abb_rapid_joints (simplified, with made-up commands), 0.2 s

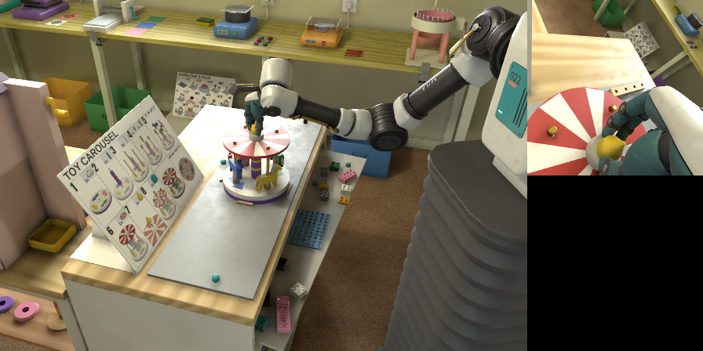R joints 22 24 91 -12 -100 66, 470 -478 1003, 1 0 -100, 24 -97 0, 19, tips 14 28 124, 25 61 125, 6 63 125, -10 43 56, -22 42 51. Torso joints 448. Base. Camera 601 655 1652, -11 -81 -58, -99 13 0
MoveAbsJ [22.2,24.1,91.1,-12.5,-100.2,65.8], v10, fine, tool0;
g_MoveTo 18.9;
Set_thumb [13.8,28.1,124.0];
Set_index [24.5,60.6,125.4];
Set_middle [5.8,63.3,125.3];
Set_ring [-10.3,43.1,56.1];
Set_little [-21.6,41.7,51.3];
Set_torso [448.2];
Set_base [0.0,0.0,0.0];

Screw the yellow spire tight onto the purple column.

MoveAbsJ [25.5,22.0,86.6,-16.6,-104.5,72.3], v100, fine, tool0;
g_MoveTo 3.9;
Set_thumb [16.5,51.0,116.1];
Set_index [21.9,48.6,121.3];
Set_middle [5.2,49.4,119.2];
Set_ring [-10.6,42.5,56.4];
Set_little [-21.8,41.5,51.9];
Set_base [0.1,0.2,0.0];
